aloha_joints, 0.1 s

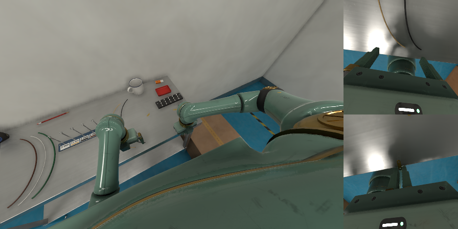R joints 48 46 -84 114 77 -94 -87, 326 -195 10, 0 -1 -100, 10 -99 1, 9. L joints 10 -4 -26 111 69 -161 96, 346 91 60, 0 0 -100, 0 -100 0, 110. Torso joints 389. Camera 113 -28 612, 49 -21 -84, -40 -92 0
[0.167, -0.077, -0.447, 1.939, 1.210, -2.810, 1.682, 1.00, 0.831, 0.808, -1.465, 1.991, 1.336, -1.637, -1.521, 0.08, 0.389]

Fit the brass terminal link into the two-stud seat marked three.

[0.166, -0.077, -0.447, 1.939, 1.210, -2.809, 1.682, 1.00, 0.832, 0.808, -1.464, 1.991, 1.339, -1.639, -1.521, 0.05, 0.389]
